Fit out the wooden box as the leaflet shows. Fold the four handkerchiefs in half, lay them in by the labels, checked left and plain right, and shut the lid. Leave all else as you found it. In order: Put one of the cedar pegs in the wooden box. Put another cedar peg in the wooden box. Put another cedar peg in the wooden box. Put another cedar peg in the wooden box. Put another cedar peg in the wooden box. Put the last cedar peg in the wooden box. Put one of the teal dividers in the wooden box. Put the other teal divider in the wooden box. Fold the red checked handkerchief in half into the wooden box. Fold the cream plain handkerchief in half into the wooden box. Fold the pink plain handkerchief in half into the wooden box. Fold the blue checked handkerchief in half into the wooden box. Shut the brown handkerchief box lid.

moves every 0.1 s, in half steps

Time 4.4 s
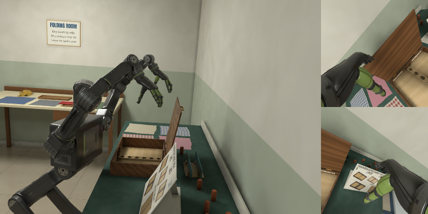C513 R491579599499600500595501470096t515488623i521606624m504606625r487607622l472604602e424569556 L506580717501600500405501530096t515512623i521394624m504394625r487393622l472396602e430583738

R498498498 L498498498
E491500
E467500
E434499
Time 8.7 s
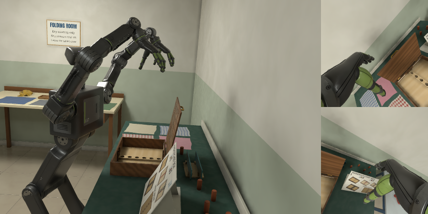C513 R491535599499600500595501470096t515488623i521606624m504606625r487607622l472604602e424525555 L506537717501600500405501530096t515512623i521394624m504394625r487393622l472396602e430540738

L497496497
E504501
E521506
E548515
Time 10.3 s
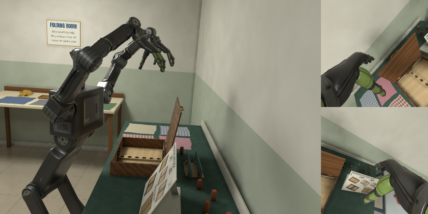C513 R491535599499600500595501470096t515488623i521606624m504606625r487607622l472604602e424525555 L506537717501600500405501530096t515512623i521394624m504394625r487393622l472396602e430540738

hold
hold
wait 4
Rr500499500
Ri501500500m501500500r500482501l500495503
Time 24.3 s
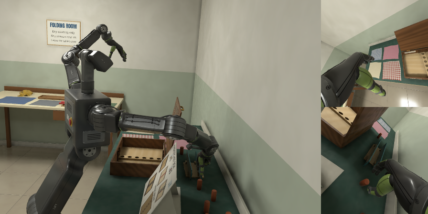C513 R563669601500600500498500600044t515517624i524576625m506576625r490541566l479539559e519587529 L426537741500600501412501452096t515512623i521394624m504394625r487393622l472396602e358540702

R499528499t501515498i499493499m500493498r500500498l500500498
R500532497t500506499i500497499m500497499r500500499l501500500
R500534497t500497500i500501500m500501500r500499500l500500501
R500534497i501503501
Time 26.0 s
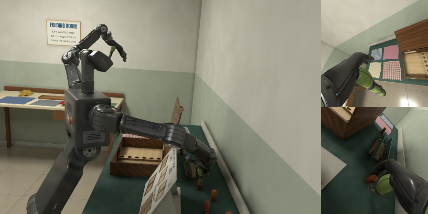C513 R563684600500600500498500600028t515526624i524568625m506568625r490540566l478539560e519597533 L426537741500600501412501452096t515512623i521394624m504394625r487393622l472396602e358540702

Rt500503500i500495500m500496500
Rt500504500m500496500
Ri500496500m500496500
Rt499499500i500495500m500496500
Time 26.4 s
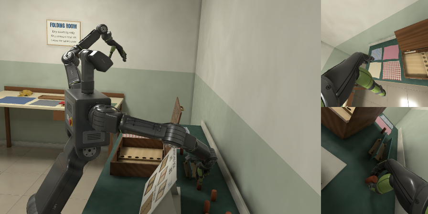C513 R563684600500600500498500600021t516528625i524563625m506565625r490540566l478539560e519597533 L426537741500600501412501452096t515512623i521394624m504394625r487393622l472396602e358540702

Rt500501500i499500500m501500500
Rt501511497i499497499m500497498r500500499l501500499
Rt502522494i498494498m500493497r500500497l501500497
Rt502526491i498489496m499488495
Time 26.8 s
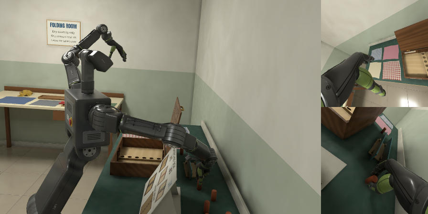C513 R563684600500600500498500600019t516530624i524563625m506565625r490540564l479539558e519597533 L426537741500600501412501452096t515512623i521394624m504394625r487393622l472396602e358540702

Ri498488496r500500497l501500497
Ri498486496m499487495r500500497l501500497
Rm500487495r500500497
Rr500500497l500500498
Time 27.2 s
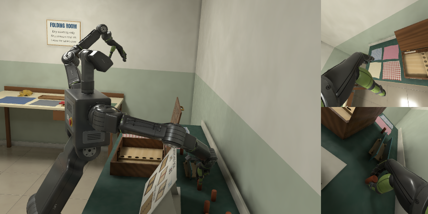C513 R563684600500600500498500600018t516531624i524562626m506564625r490540561l480539555e519597533 L426537741500600501412501452096t515512623i521394624m504394625r487393622l472396602e358540702

R499494499i498487495r500500497l500500498
R499472499
R499448499r500501498l500501498
R499422499
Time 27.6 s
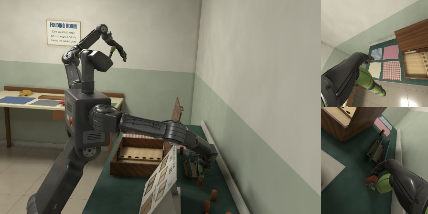C513 R563677600500600500498500600018t516530624i524562625m506564625r491540558l479540553e519594531 L426537741500600501412501452096t515512623i521394624m504394625r487393622l472396602e358540702

R499406499
R497398497i498488496r499501499l500501499
R496398496
R496398493e490446485
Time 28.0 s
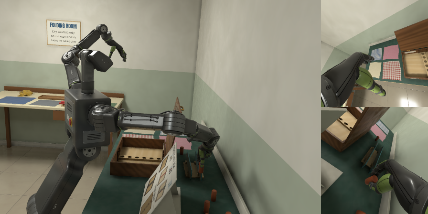C513 R563655600501600500498500600018t516530624i524562625m506564625r490541557l478541551e517582526 L426537741500600501412501452096t515512623i521394624m504394625r487393622l472396602e358540702

R494398492r500501499l500501499
R493400490e487466479
R493400490
R491400489
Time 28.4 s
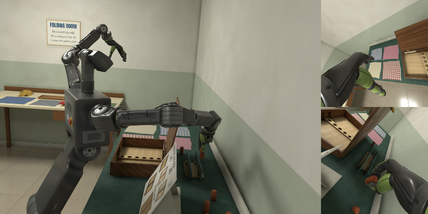C513 R562634598501600500498500600018t516530624i524562625m506564625r490542556l478542551e514573522 L426536741500600501412501452096t515512623i521394624m504394625r487393622l472396602e358540702

R487402488
R476412488
R460420487
R442432486
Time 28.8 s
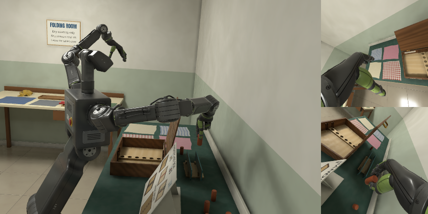C513 R556616596500600500498500600018t516530624i524562625m506564625r490542556l478542551e510566517 L426537741500600501412501452096t515512623i521394624m504394625r487393622l472396602e358540702

R426442485
R418452485
R412460488
R408474495e469494463
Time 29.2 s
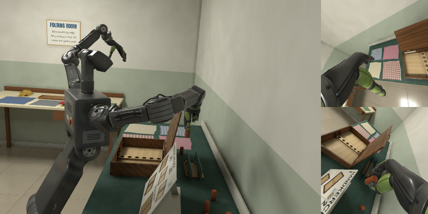C513 R538606593501600500498500600018t516530624i524562625m506564625r490542556l478542551e503564507 L426536741500600501412501452096t515512623i521394624m504394625r487393622l472396602e358540702

R405486501
R404498505
R401506508
R401508511
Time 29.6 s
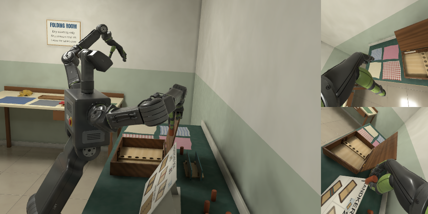C513 R517606595501600500498500600018t516530624i524562625m506564625r490542556l478542551e497564500 L426537741500600501412501452096t515512623i521394624m504394625r487393622l472396602e358540702

R405508509
R424506508
R446504504
R473502502e494492500
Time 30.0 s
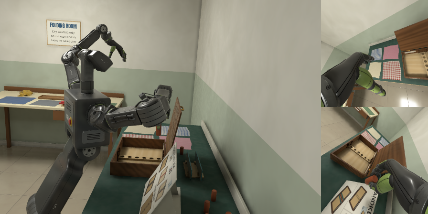C513 R503608597501600500498500600018t516530624i524562625m506564625r490542556l478542551e495564498 L426537741500600501412501452096t515512623i521394624m504394625r487393622l472396602e358540702

hold
hold
hold
hold
hold
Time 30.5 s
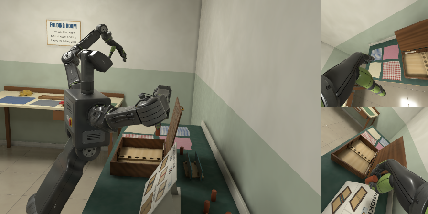C513 R503608597500600500498500600018t516530624i524562625m506564625r490542556l478542551e495564498 L426536741500600501412501452096t515512623i521394624m504394625r487393622l472396602e358540702

R493502519507498501500
R487508540516498501500e506482514
R482512560524498501500e505464524
R479514574530498501500e506452534
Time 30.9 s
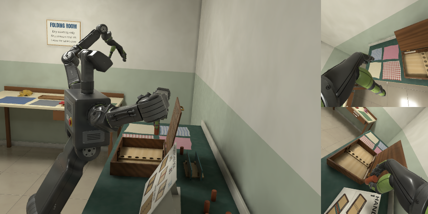C513 R500609605499599510497490599018t516530624i524562625m506564625r490542556l478542551e496559501 L426536741500600501412501452096t515512623i521394624m504394625r487393622l472396602e358540702

R478516581533498501500e510444551
R478516581533498501500e512436566
R475518578530498501500
R475518573526496502500
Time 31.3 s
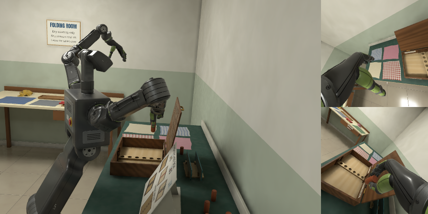C513 R495613624498595532496468595018t516530624i524562625m506564625r490542556l478542551e498545516 L426536741500600501412501452096t515512623i521394624m504394625r487393622l472396602e358540702

R479512554517498502500e510464576
R485510530508502500500e507482548
R490508516e505490532
R490508513501502499500e509494528
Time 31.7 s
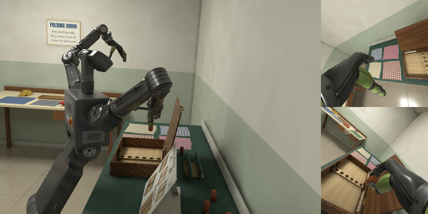C513 R492616633498592539496461592018t516530624i524562625m506564625r490542556l478542551e500540528 L426537742500600501412501452096t515512623i521394624m504394625r487393622l472396602e358540702

R489508514503502500500e509496528
R489506517
R489506517503500500500
R488508522
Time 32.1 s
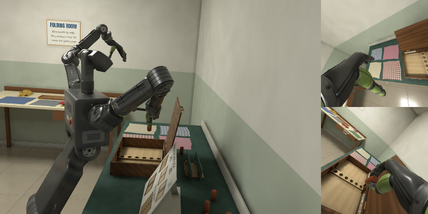C513 R490618637499592540497460592018t516530624i524562625m506564625r490542556l478542551e501539535 L426537742500600501412501452096t515512623i521394624m504394625r487393622l472396602e358540702

R477518542503502500500e514502566
R466528562500504500500e515500600
R461534570500504500500e513506614
R459534572500504500500e506512613
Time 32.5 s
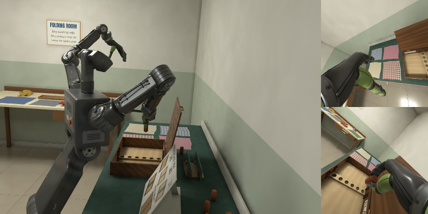C513 R484623649499592540499460592018t516530624i524562625m506564625r490542556l478542551e504539554 L426536741500600501412501452096t515512623i521394624m504394625r487393622l472396602e358540702

R456536569500506500500t500523492r500501500e494514610
R455538562496506499500e491522602
R452542554490504499500e491528594
R449546548486504500500e488530591
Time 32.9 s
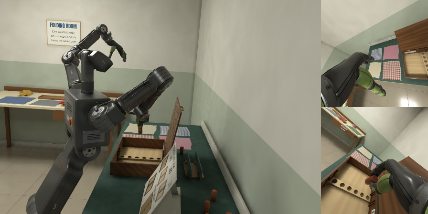C513 R474633664501593536502464593018t515530624i524562625m506564625r490543556l478542551e503544576 L426537742500600501412501452096t515512623i521394624m504394625r487393622l472396602e358540701

R446552542482504502500e478530590
R443556537476504502500e470532587
R441558535475502501500e467534584
R441558535475502501500e464538582
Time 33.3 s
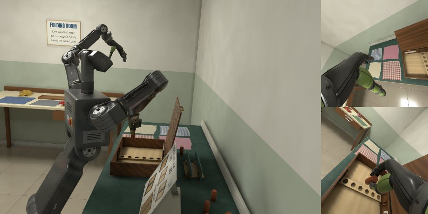C513 R462645672501598520504480598018t515530624i524562625m506564625r490543556l478542551e497551595 L426537742500600501412501452096t515512623i521394624m504394625r487393622l472396602e358540701

R441558535476504502500e459544577
R443556531476504502500t502524492e462550569
R455542524482502502500e472546550
R471526513489502500500e482536533
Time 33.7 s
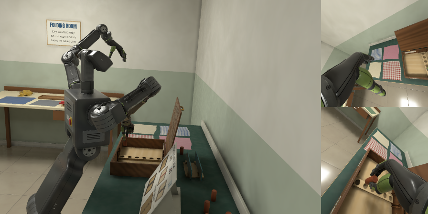C513 R451657679500600503506497600018t515530624i524562625m506564625r490543556l478542551e490560609 L426537742500600501412501452096t515512623i521394624m504394625r487393622l472396602e358539701

R487512505494502500500e492522517
Re496506507
R500498497
hold
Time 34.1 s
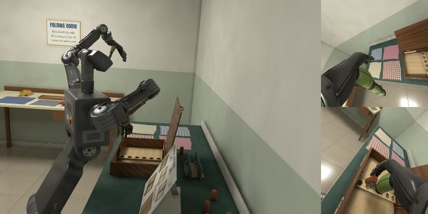C513 R449659680500600500507500600018t515530624i524562625m506564625r490543556l478542551e489563611 L426536741500600501412501452096t515512623i521394624m504394625r487393622l472396602e358539701

R499502499
R499512501499496501500e507524504
R497524503497494503500e516544504
R497536506497492503500e516556507
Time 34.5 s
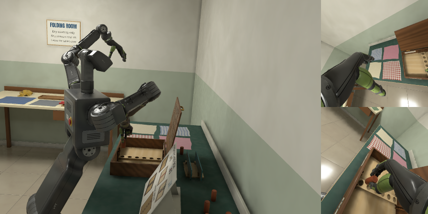C513 R449662681499600499505501600018t515530624i524562625m506564625r490543556l478542551e491567611 L426537742500600501412501452096t515512623i521394624m504394625r487393622l472396602e358539701

R499546507496492504500e514566508
R499550504497494503500e514568505
R499548501499496501500t503524491e510566504
R499536499e507554501
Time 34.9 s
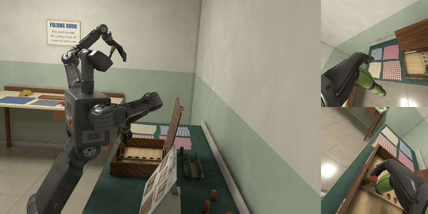C513 R448673682497600496500504600018t515530624i524562625m506564625r490543556l478542551e494581612 L426537742500600501412501452096t515512623i521394624m504394625r487393622l472396602e358539701

R500524497e507542498
R500510497
hold
hold
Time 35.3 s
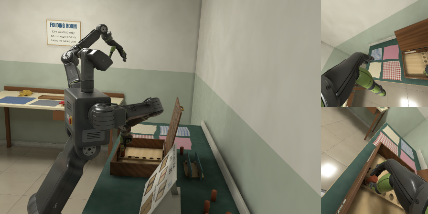C513 R448676682497600496500504600018t515531624i524562625m506564625r490543556l478542551e495586611 L426537741500600501412501452096t515512623i521394624m504394625r487393622l472396602e358539702

hold
hold
R498500496
R500504497e503516500
R500506497e503524497
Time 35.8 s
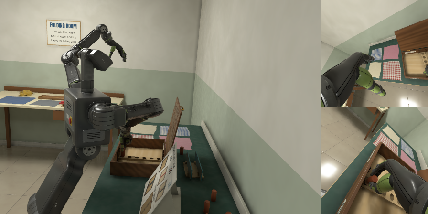C513 R448677682497600496499504600018t515531624i524562625m506564625r490543556l478542551e496588611 L426537742500600501412501452096t515512623i521394624m504394625r487393622l472396602e358539702

R500506497e504524496
R500508497e501526499
R500508497e504526496
R499496499e496494504 Le497500503
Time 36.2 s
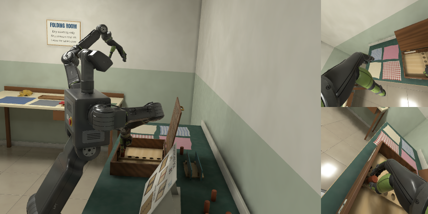C513 R448679682497600496500504600018t515530624i524562625m506564625r490543556l478542551e497593610 L426537741500600501412501452096t515512623i521394624m504394625r487393622l472396602e358540701

Re492482509
hold
hold
hold
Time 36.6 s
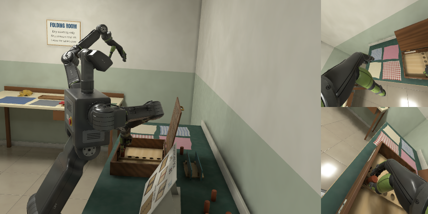C513 R448678682497600496499504600018t516530624i524562625m506564625r490543556l478542551e496591610 L426537742500600501412501452096t515512623i521394624m504394625r487393622l472396602e358539702

hold
R500498497
R498500496e501510499
R500502494e503520494
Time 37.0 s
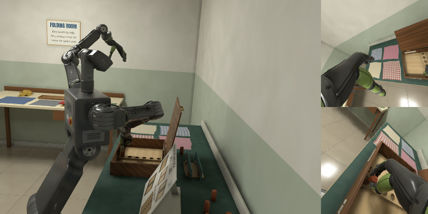C513 R448678682497600496500504600018t516530624i524562625m506564625r490543556l478542551e497591610 L426537742500600501412501452096t515512623i521394624m504394625r487393622l472396602e358539702

R500502494e505524491
R500504497e501524496
R498508496e501526496
R500502497e501522496
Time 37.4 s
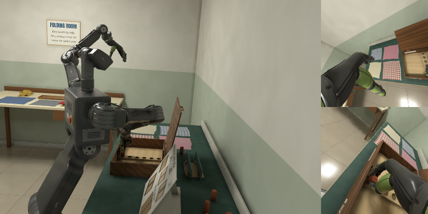C513 R448679682497600496500504600018t516530624i524562625m506564625r490543556l478542551e498596608 L426537742500600501412501452096t515512623i521394624m504394625r487393622l472396602e357539702

R500502497e500520497
R500506497e499520499
R500504497e499520499
R500504497e500524494
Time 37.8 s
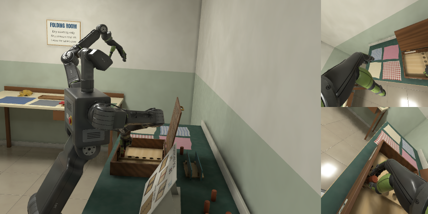C513 R448681682497600496500504600018t516530624i524562625m506564625r490543556l478542551e499600607 L426537741500600501412501452096t515512623i521394624m504394625r487393622l472396602e358539702

R500504497e498522496
R500504497e497520497
R500508497e497522497
R500510497e496522499
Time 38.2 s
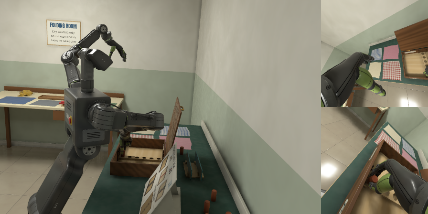C513 R448681682496600496499504600018t516530624i524562625m506563625r490543556l478542551e499605605 L426536741500600501412501452096t515512623i521394624m504394625r487393622l472396602e358539702

R500498497e499498501
Re497490506
hold
hold
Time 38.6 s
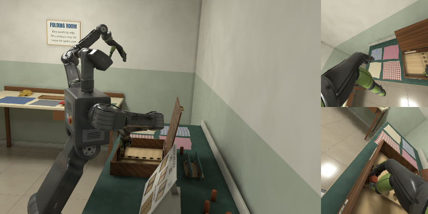C513 R448681682497600496499504600018t516530624i524562625m506563625r490543556l478542551e499604606 L426537742500600501412501452096t515512623i521394624m504394625r487393622l472396602e358539702

hold
hold
R500498497t501518494i499491497m499491496
Rt500506499i500497499m500497499
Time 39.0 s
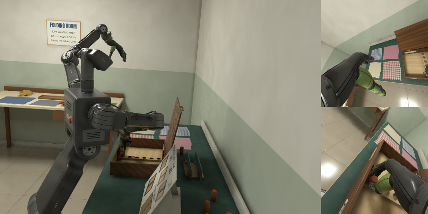C513 R448681682497600496500504600018t516530624i524562625m506564625r490543556l478542551e499604606 L426537741500600501412501452096t515512623i521394624m504394625r487393622l472396602e358539702

Rt500499500i500501500m500501500
Rt500497500i499503500m501503500
Rt500496500i499505500m500505500
Rt500489500i500514500m500512500r500499502l500498504
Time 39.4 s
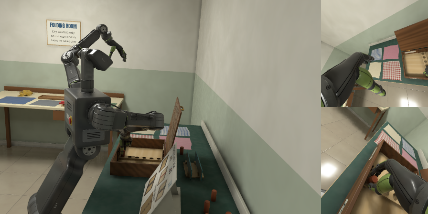C513 R448681682497600496500504600024t516527624i524565625m506567625r490543556l478542551e499604605 L426537742500600501412501452096t515512623i521394624m504394625r487393622l472396602e358539702

R500498497i500511500m500509500r500498506l500499503
Rt499494500i500507500r500499504l501498506
Ri500501500l501499503
Rr500500502l500500503
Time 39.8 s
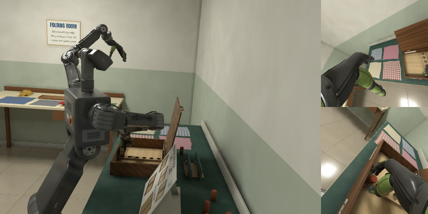C513 R448681682497600496500504600043t515518625i524576625m506576625r490541561l479539556e499604605 L426537742500600501412501452096t515512623i521394624m504394625r487393622l472396602e358539702

Rl500500502
Rr500500502
Rr500500502l500500502
Rr500500502
hold
R500494497r500499502l501499501
R500474497e504508493
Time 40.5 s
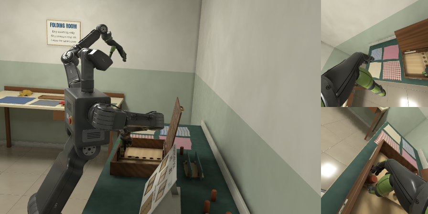C513 R448681682497600496499504600043t515518625i524576626m506576625r490541565l478539559e499604605 L426537742500600501412501452096t515512623i521394624m504394625r487393622l472396602e358539702

R500448497e508516486
R504424490500502500500e515514478
R512410481501502499500e519516471
R523408473503504497500e520524464
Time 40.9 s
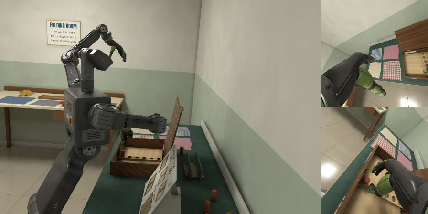C513 R449666680497600497500503600043t515518625i524576626m506576625r490540566l479539560e503607600 L426537742500600501412501452096t515512623i521394624m504394625r487393622l472396602e357539702

R533412465503506497500e523510464
R539416459503506497500e529480467
R540418455503506497500
R541426448501506499500
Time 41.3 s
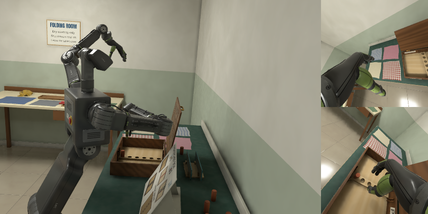C513 R457648673499600499505501600043t515518625i524575626m506576625r490540566l479539560e509605591 L426537741500600501412501452096t515512623i521394624m504394625r487393622l472396602e357539702

R544432442500506497500
R546442434500504497500
R548450427
R549456422500504500500
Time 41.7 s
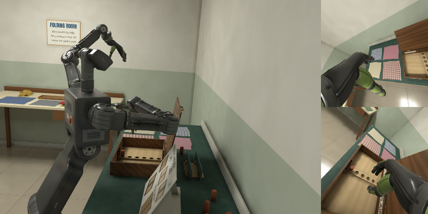C513 R468635659500600500508500600043t515518625i524575626m506576625r490540566l479539560e517598577 L426537742500600501412501452096t515512623i521394624m504394625r487393622l472396602e357539702

R549458420
R549460420500502500500e519474410
R549460420499504501500e515472403
R549458420
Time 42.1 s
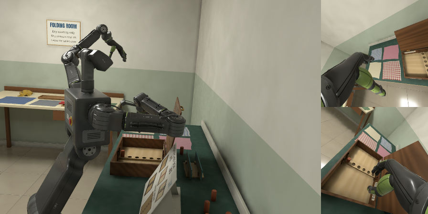C513 R479627642500600500511500599043t515518625i524575626m506576625r490540566l479539560e522593557 L426537741500600501412501452096t515512623i521394624m504394625r487393622l472396602e358539702

R549458420499502499500
R549460420499504499500
R549458420
R549460420500502500500
